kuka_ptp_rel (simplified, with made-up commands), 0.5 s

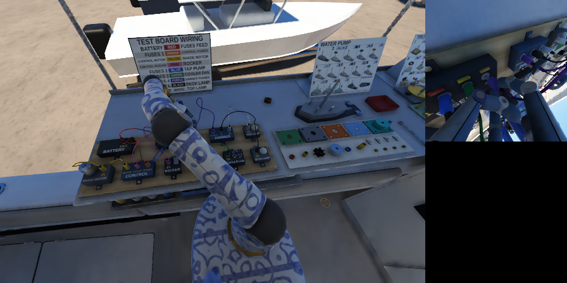R joints -48 60 -39 59 10 103 141, 488 173 76, -39 -51 -77, -46 -61 64, 19, tips 0 28 101, 11 4 144, -12 4 145. Torso joints 536. Base. Head -8 55. Camera 11 141 649, 57 -8 -82, -14 -99 0

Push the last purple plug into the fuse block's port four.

PTP_REL {A1 -0.42, A2 -3.16, A3 0.35, A4 2.68, A5 2.33, A6 -5.23, A7 0.44}
GRIP(15.5)
